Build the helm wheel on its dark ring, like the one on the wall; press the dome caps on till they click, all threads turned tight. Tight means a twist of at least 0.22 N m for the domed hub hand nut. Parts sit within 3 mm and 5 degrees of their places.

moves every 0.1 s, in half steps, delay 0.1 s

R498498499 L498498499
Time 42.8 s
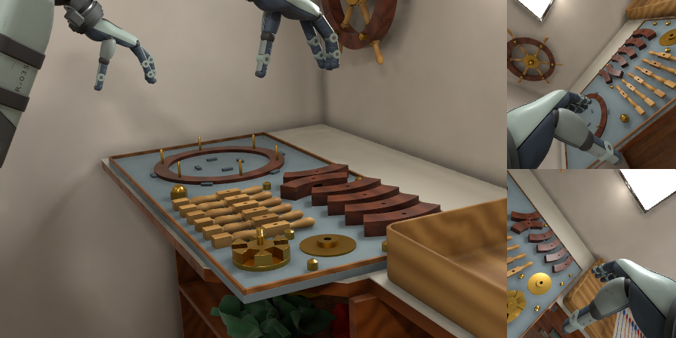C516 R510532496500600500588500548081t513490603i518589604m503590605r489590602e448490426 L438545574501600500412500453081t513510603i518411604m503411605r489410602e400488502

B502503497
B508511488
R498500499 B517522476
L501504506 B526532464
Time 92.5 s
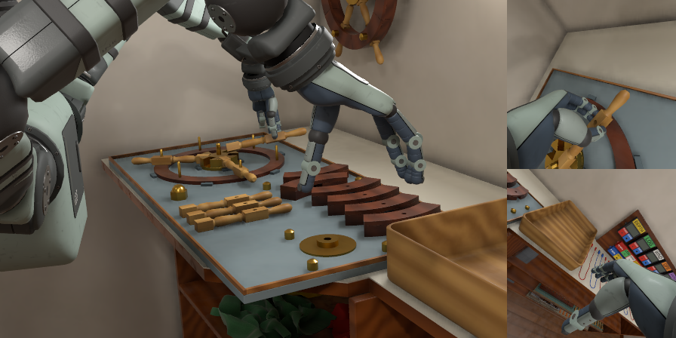C516 R521548416500600500598500521081t513490603i518589604m503590605r489590602e442521389 L504590640511593465494465407013t513474604i520449605m505449605r492464547e444504594

L498510499500504500500
L497508500500508500500
L499506502500514500500
L498502499508516499500
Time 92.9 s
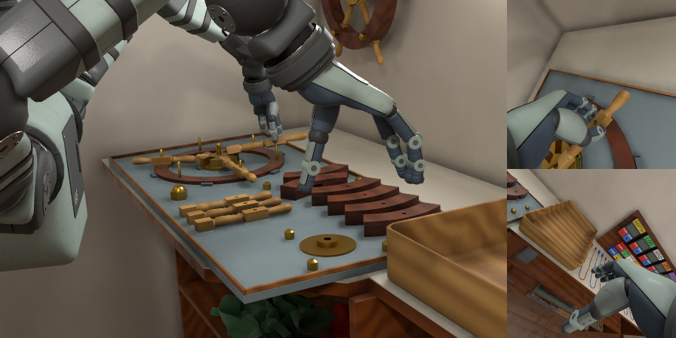C516 R521547416500600500598500521081t513490603i518589604m503590605r489590602e442521389 L504592640509593464489465407013t513474604i520449605m505449605r492464547e444504595

L498502496520514498500
L499500492528508497500
L498504490531500500500
L499506492529496503500
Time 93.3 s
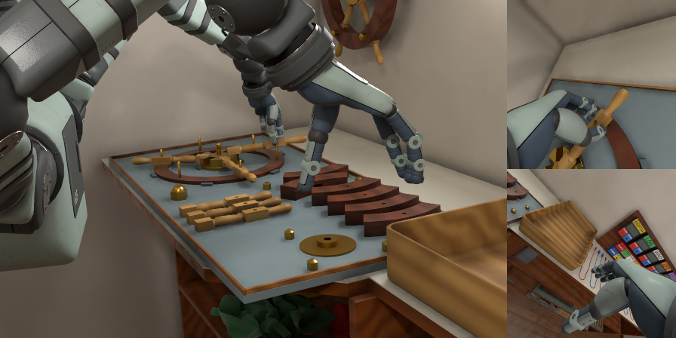C516 R521547416500600500598500521081t513490603i518589604m503590605r489590602e442521389 L504593640508598480483482403013t513475604i520449605m505449605r492464547e446502589

L501510493523496506500
L501512496518496507500
L500512497513496506500
L500512497509498505500
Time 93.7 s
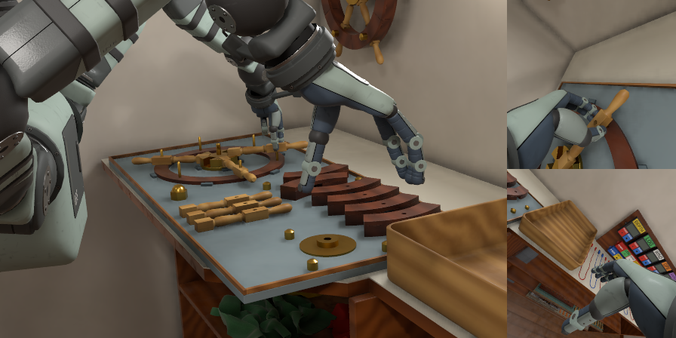C516 R521548416500600500598500521081t513490603i518589604m503590605r489590602e442521389 L504595639504600494486495401013t513475604i520449605m505449605r492464547e453503582

L501510498508498506500
L501510498506498505500
L501512498505498504500
L498512499502498504500
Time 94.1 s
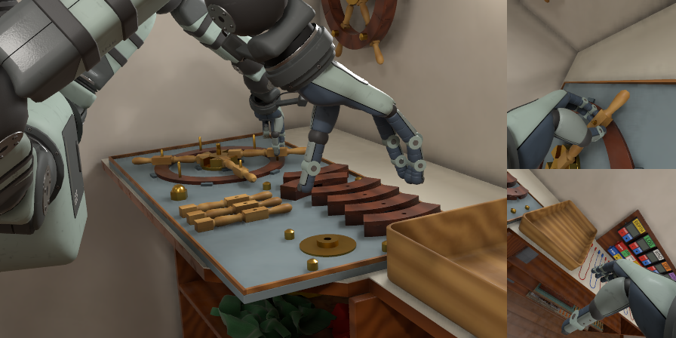C516 R521548416500600500598500521081t513490603i518589604m503590605r489590602e442521389 L505597639500600499488499401013t513475604i520449605m505449605r492464547e456505580

L497510500
L497510500500498503500
L499506502
hold
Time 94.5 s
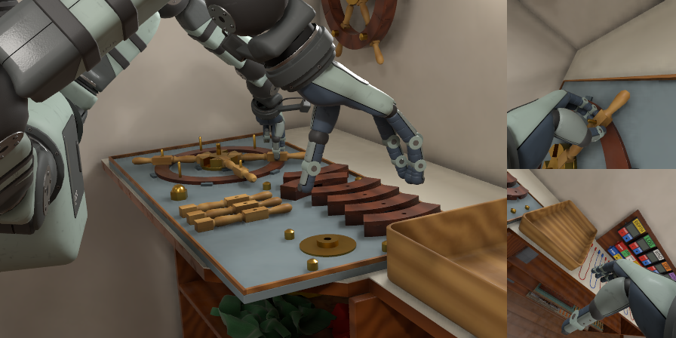C516 R521548416500600500598500521081t513490603i518589604m503590605r489590602e441521389 L505599639498600500489499401013t513475604i520449605m505449605r492464547e458507579

hold
L497504500t501486496i499507498m499507497
Lt500494499i500503499m500503499
Lt500501500i500499500m500499500
L499502502
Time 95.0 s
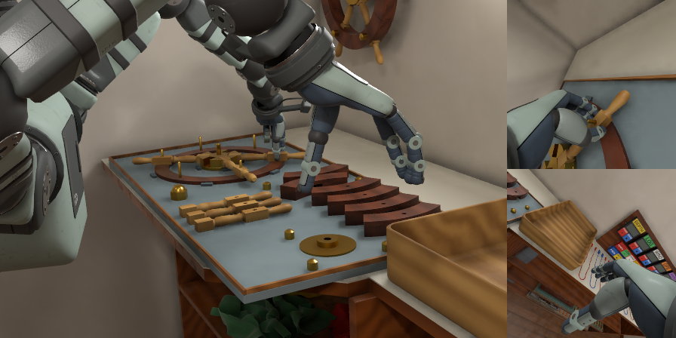C516 R521548415500600500598500521081t513490603i518589604m503590605r489590602e442521389 L505599639498600500489500401014t512475604i520449605m505449605r492464547e458507580

Li500499500m500499500
L497496500t500501500i500499500m500499500
L497486500t500502500i500497500m500498500
L496472499t500506500i500493500m500493500r500501502
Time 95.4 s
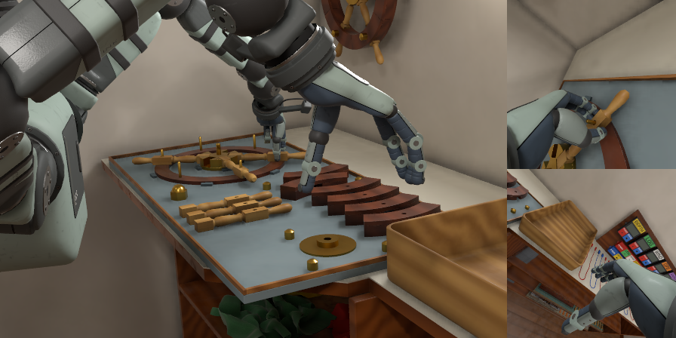C516 R521548416500600500598500521081t513490603i518589604m503590605r489590602e442521389 L505599639498600499489499401018t512477604i520447606m505447606r492464547e458507579

L494452492500498500500r500501504
L491438477500494500500t500503500r500502505
L481454442500488500500t501500500r500502505
L471480410500482500500r500501505
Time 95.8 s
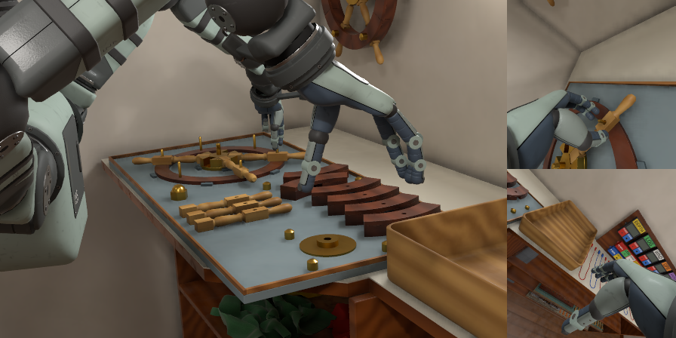C516 R521547416500600500598500521081t513490603i518589604m503590605r489590602e441521389 L503589635498600499492499400029t512482604i520441606m505440606r492466551e453500574

L466498394500478500500
L466504391500476500500
L463508391500476500500
L464508394500476500500r500500501
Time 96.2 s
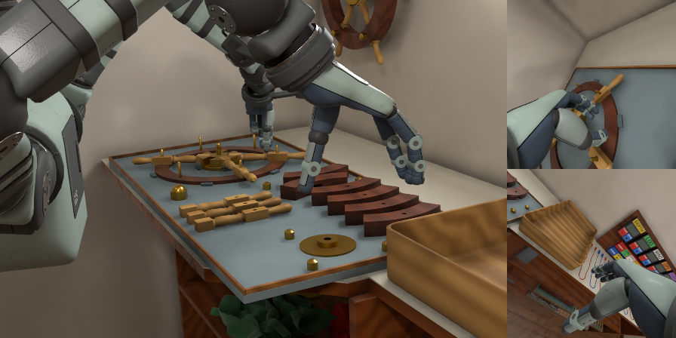C516 R521548415500600500598500521081t513490603i518589604m503590605r489590602e442521389 L497589613498600499508500400028t513481604i520441606m505440606r492466555e450496561

L465506392500476500500
L465508392500476500500
L465508392500476500500
L465508395498476499500
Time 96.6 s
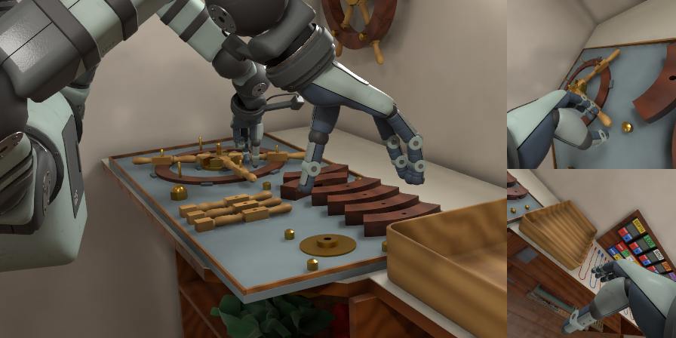C516 R521548415500600500598500521081t513490603i518589604m503590605r489590602e442521389 L490591590499600500525500403028t513481604i520441606m505440606r492466556e448494550

L467510405498480499500e497500479
L473514420500484500500e506506492
L483520449500488500500
L492522478
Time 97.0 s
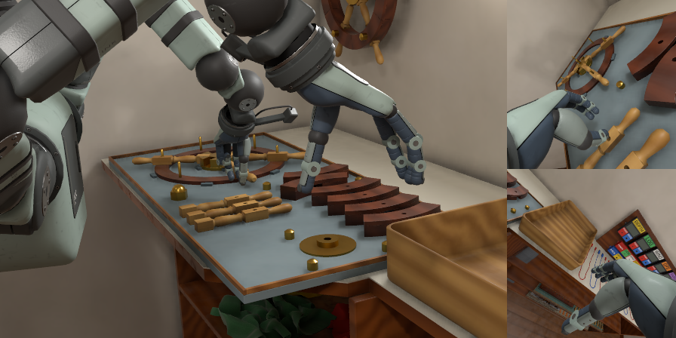C516 R521548415500600500598500521081t513490603i518589604m503590605r489590602e442521389 L484593571499600500537500407028t513481604i520441606m505440606r492466556e448495547

L497516495
hold
hold
hold
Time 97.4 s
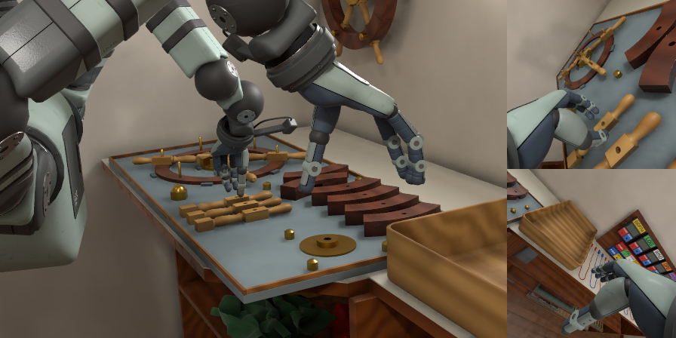C516 R521548416500600500598500521081t513490603i518589604m503590605r489590602e442521389 L484596569499600500539500408028t513481604i520441606m505440606r492466556e449496547

hold
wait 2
L499498504
hold
hold
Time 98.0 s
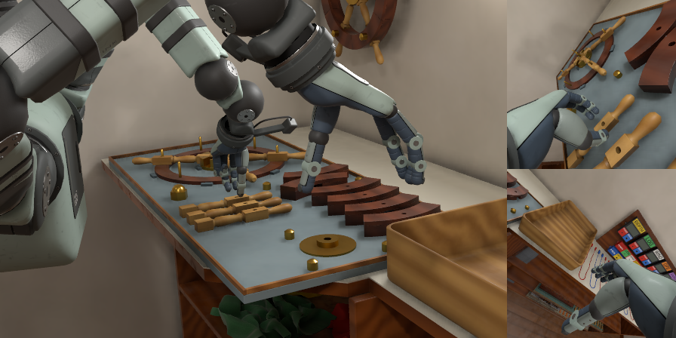C516 R521548415500600500598500521081t513490603i518589604m503590605r489590602e442521389 L484596569499600500539500408028t513481604i520441606m505440606r492466556e449496548

L497500500
hold
L497504500498498499500
L497510500
L497518500
L499522502
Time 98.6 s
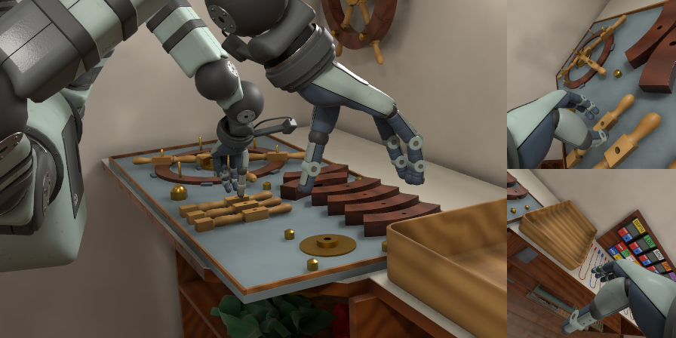C516 R521548415500600500598500521081t513490603i518589604m503590605r489590602e442521389 L484597569500600499540499408028t513481604i520441606m505440606r492466556e451496548

L499520502
L499514502
L497508500
hold
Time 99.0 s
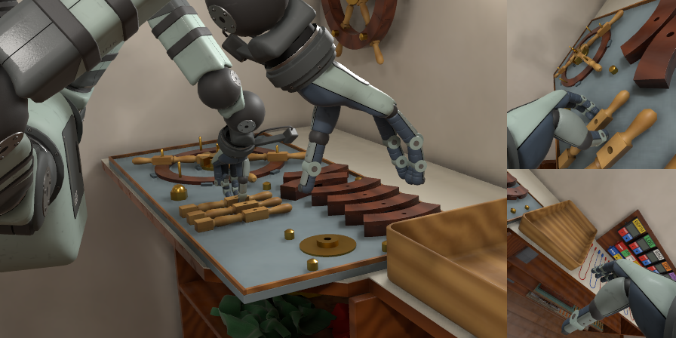C516 R521548415500600500598500521081t513490603i518589604m503590605r489590602e442521389 L484601569500600499540499408028t513481604i520441606m505440606r492466556e453498548

hold
hold
Lt500497501i500504500m500504500
Lt500496501i500506500m500506500
Lt500495500i500506500
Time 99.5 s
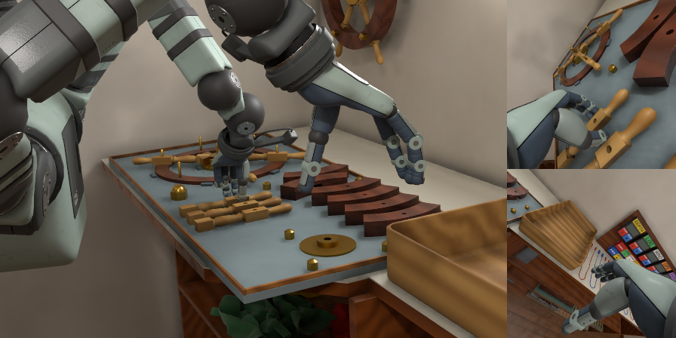C516 R521548415500600500598500521081t513490603i518589604m503590605r489590602e442521389 L484601569500600499540499408026t513480605i520442606m505442606r492466556e453498548

Lt500494500i500506500m500506500
Lt500494500i500506500m500506500
Lt500495500i500506500m500506500
Lt500495499i499503499m500502499
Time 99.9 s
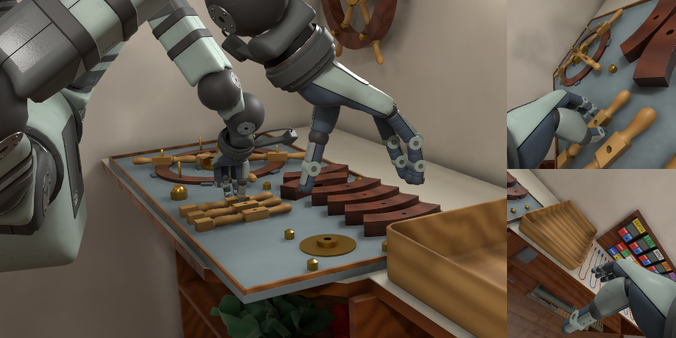C516 R521548415500600500598500521081t513490603i518589604m503590605r489590602e442521389 L484601569500600499540499408015t513476605i521448606m505448606r492466556e453498548

Lt501488496i499505498m500504497r500500498
Lt501481493i498507497m499507496
Lt502481493i498508497m499508496r500500497
L499498502t502481494i498510497m499510496
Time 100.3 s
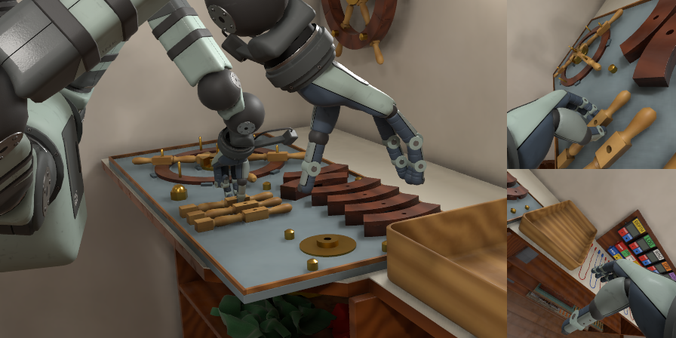C516 R521548415500600500598500521081t513490603i518589604m503590605r489590602e442521389 L484601569500600499540499408013t513474605i520449606m505448606r492466554e453498548

L499494502i498511496r500500498
L499486502r500500498
L497474503r500500498
L499458504500504500500
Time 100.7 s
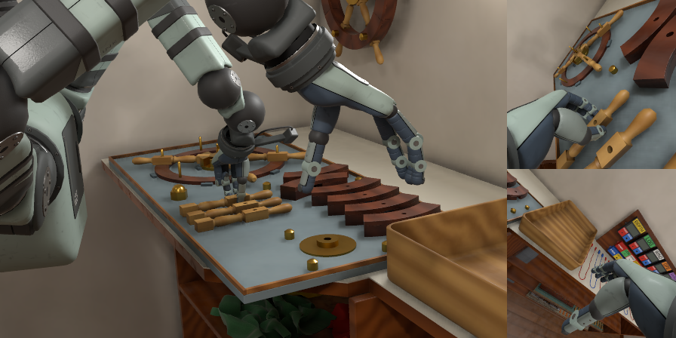C516 R521548415500600500598500521081t513490603i518589604m503590605r489590602e442521389 L484599569500600499540499408013t513474605i519449606m505449605r492466551e451497548

L502436510499512502500t501481493r500500498
L510438522499526504500e463476500
L520462538499544507500e480486515
L528484547501558508500r500499498e492492519
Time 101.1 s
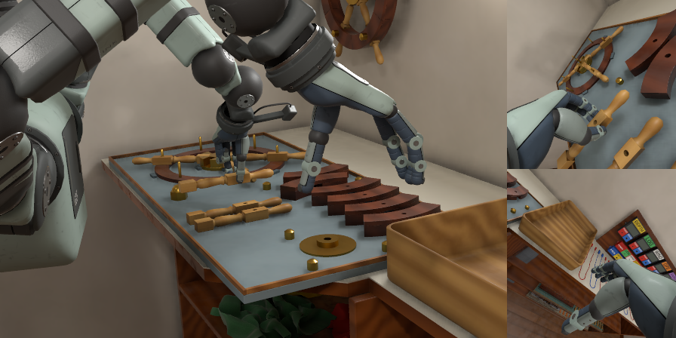C516 R520547415500600500598500521081t513490603i518589604m503590605r489590602e442521389 L486588572498600499527500404013t513474605i519449606m505449606r492466549e444492549

L531494550499562510500e492492519
L528496547498562509500
L526496547495562509500
L520494548495562509500i499510497r500499499
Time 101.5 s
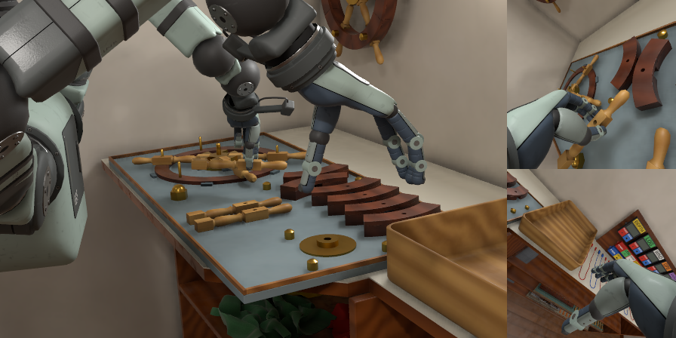C516 R521548415500600500598500521081t513490603i518589604m503590605r489590602e442521389 L492587582491600500483499401013t513474605i519449606m505449606r492465548e442490555

L516494547495562509500
L506496546492564509500
L497496544491562511500
L487496544491562511500
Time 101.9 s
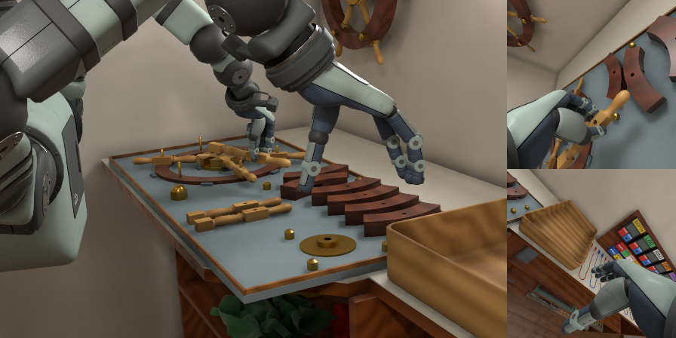C516 R521548415500600500598500521081t513490603i518589604m503590605r489590602e442521389 L495586591484599501442492419013t513474605i520449606m505449606r492464547e435488567

L478496542491562511500e450494563
L471496538491558508500e448498559
L466496531491550508500e455498541
L467498527491542508500e479492491
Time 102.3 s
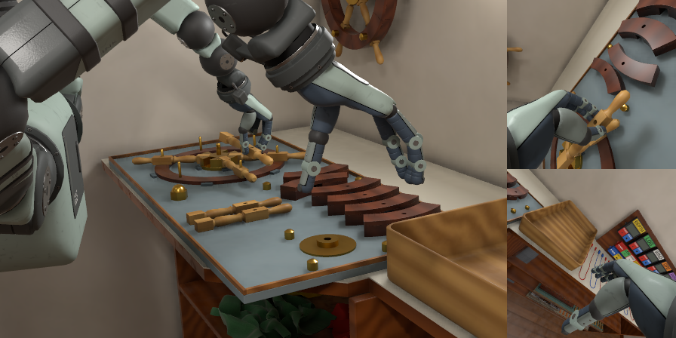C516 R521547416500600500598500521081t513490603i518589604m503590605r489590602e442521389 L490585599479598502415483451013t513474605i520449606m505449606r492464547e425487579

L458498528489544509500e498488459
L446494530489552509500e500492466
L432494532487558510500e495496493
L422496534483560512500e493502515
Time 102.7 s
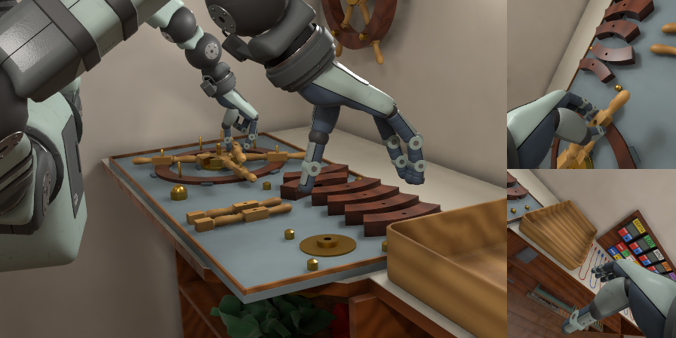C516 R521548415500600500598500521081t513490603i518589604m503590605r489590602e442521389 L481585605473596504405474484013t513474605i520449606m505449606r492464547e423485573

L421496536481560513500e499506526
L421498536481560513500e515510526
L425500531483556512500e530514523
L430502528484552510500e538520524
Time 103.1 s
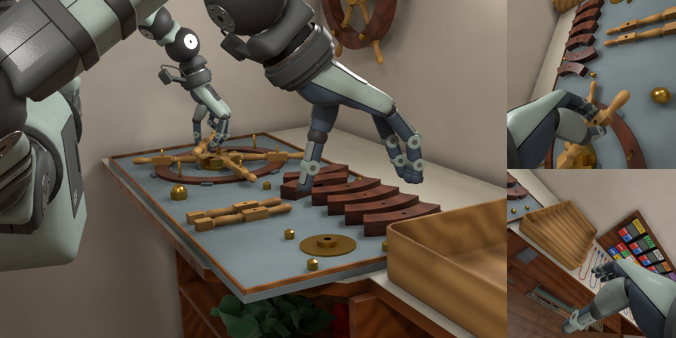C516 R521547416500600500598500521081t513490603i518589604m503590605r489590602e442521389 L464584612467594504410467529013t513474605i520449606m505449606r492464547e425487578

L446510520485538508500e540522523
L468520513491522505500e543522520
L486522507496510502500e535516511
L496512502
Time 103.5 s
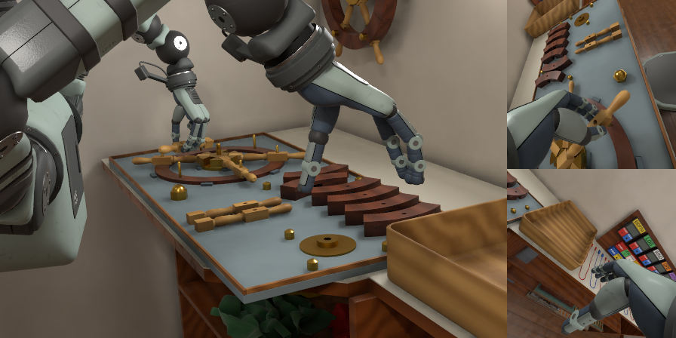C516 R521547416500600500598500521081t513490603i518589604m503590605r489590602e442521389 L455587616464593504421467552013t513474605i520449606m505449606r492464547e433491582

hold
hold
hold
hold
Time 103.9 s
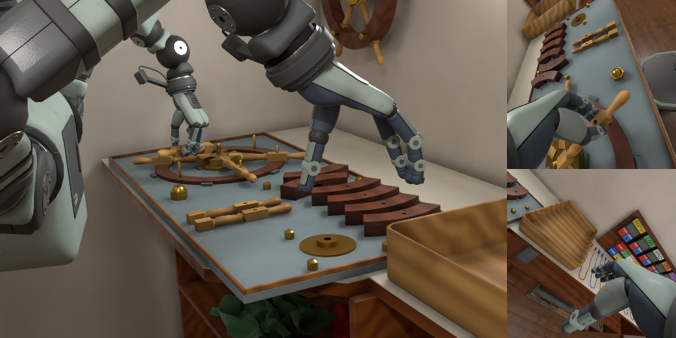C516 R521547416500600500598500521081t513490603i518589604m503590605r489590602e442521389 L455588616464593505422467552013t513474605i520449606m505449606r492464547e434491582

hold
L497504500
L496508499
L496512499500498500500
L498512499
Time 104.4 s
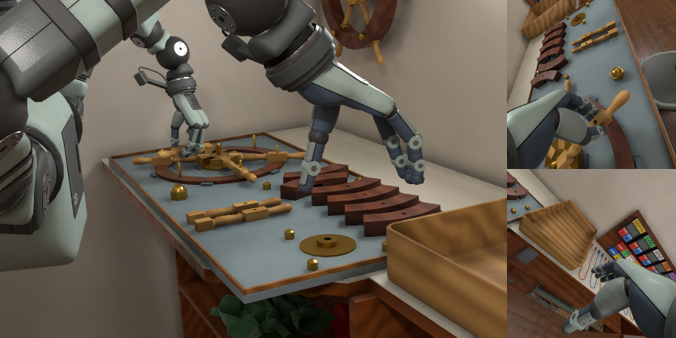C516 R521548416500600500598500521081t513490603i518589604m503590605r489590602e442521389 L455589616464593505422467552013t513474605i520449606m505449606r492464547e434492582

L498512499500502500500
L498510499500504500500
L498508499500510500500
L497506500498516499500
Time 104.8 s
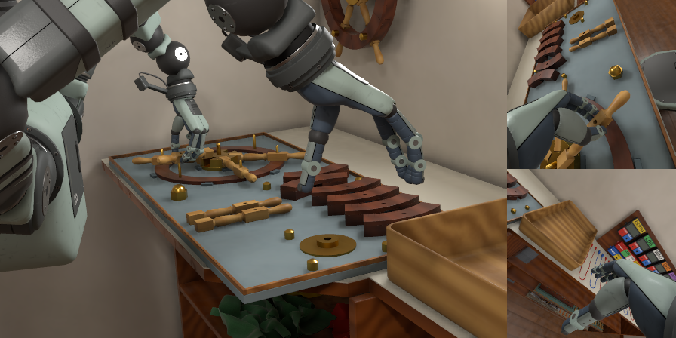C516 R521548416500600500598500521081t513490603i518589604m503590605r489590602e442521389 L455591615463593505422467553013t513474605i520449606m505449606r492464547e436493583

L496502502492516491500
L493502502487512481500
L489504504485504474500e468508544
L489506504486498470500e474512544
